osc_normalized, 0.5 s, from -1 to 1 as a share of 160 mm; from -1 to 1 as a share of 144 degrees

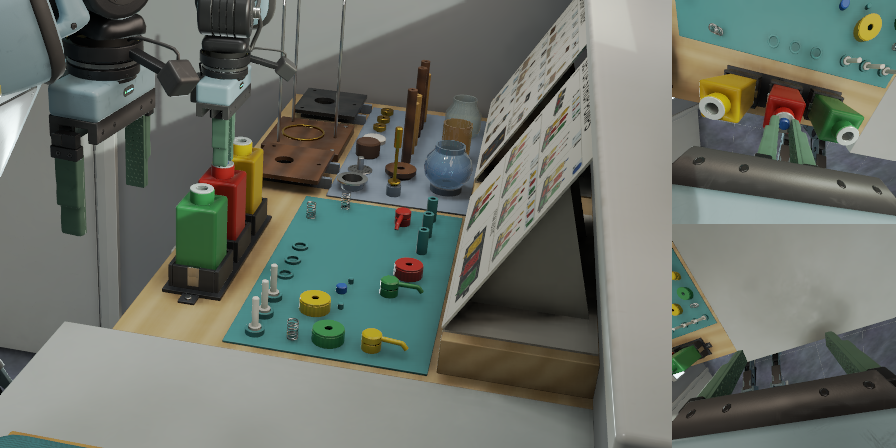R 443 -263 309, 0 0 -100, 0 -100 0, 110. L 352 236 154, 0 0 -100, 10 -99 0, 15. Base. Camera 887 -1062 717, -24 87 -43, 95 30 6

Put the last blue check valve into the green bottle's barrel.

[0.000, 0.000, 0.000, 0.000, 0.000, 0.000, -1.00, 0.005, 0.000, 0.044, 0.000, 0.000, 0.000, 0.53, 0.000, 0.000, 0.000]
